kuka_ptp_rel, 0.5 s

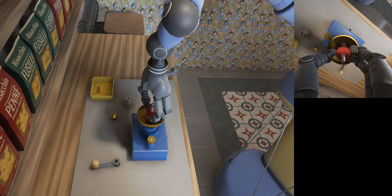R joints 123 28 -121 99 -72 26 55, 792 -157 202, 0 0 -100, -21 98 0, 35, tips 0 -30 177, 15 27 178, -15 27 178. Torso joints 592. Camera 1049 344 843, -29 -63 -72, -93 36 7

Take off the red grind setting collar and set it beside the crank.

PTP_REL {A1 2.06, A2 -0.16, A3 0.65, A4 -0.72, A5 -1.78, A6 2.21, A7 -0.98}
GRIP(17.3)
SET_thumb({thumb_x 0.0, thumb_y 10.6, thumb_z -3.4})
SET_index({index_x 0.0, index_y -8.6, index_z -2.0})
SET_middle({middle_x 0.0, middle_y -3.6, middle_z -2.0})
